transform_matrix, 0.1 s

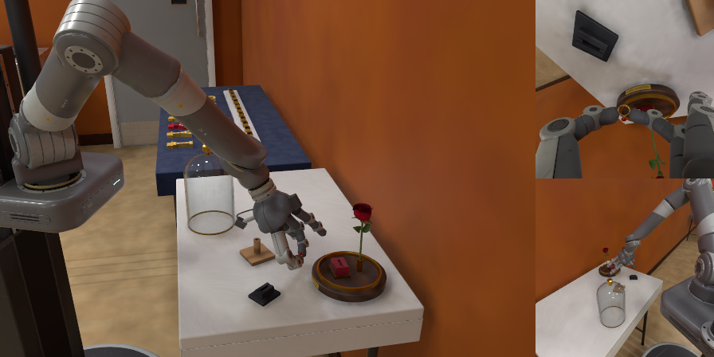R 644 35 86, 50 -4 -87, 8 100 0, 15, tips 0 -21 158, 30 111 169, 0 17 160, -30 107 170. Camera 754 -898 725, -18 89 -42, 98 20 0
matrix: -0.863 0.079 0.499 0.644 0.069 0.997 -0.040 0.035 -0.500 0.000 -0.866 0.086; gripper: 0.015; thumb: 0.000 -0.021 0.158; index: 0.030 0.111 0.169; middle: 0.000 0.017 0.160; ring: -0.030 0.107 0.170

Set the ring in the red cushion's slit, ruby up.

matrix: -0.864 -0.069 0.499 0.667 -0.059 0.998 0.035 0.048 -0.500 0.000 -0.866 0.087; gripper: 0.000; thumb: 0.000 -0.018 0.157; index: 0.030 0.112 0.167; middle: 0.000 0.012 0.158; ring: -0.030 0.102 0.173
